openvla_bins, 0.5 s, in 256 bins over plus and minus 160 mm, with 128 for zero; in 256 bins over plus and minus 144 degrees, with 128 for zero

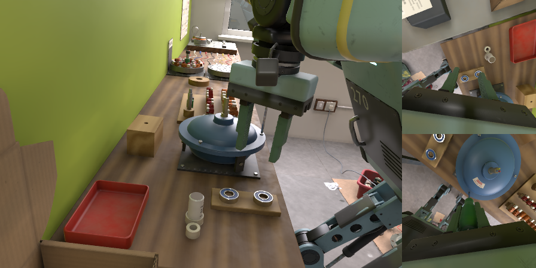R 167 -120 728, -9 91 41, -75 -34 57, 27. L 88 20 466, -11 90 42, -83 -31 46, 45. Base. Camera 387, 9 -90 -42

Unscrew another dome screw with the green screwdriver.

129 128 128 133 80 106 0 128 128 128 128 128 128 104 128 128 128
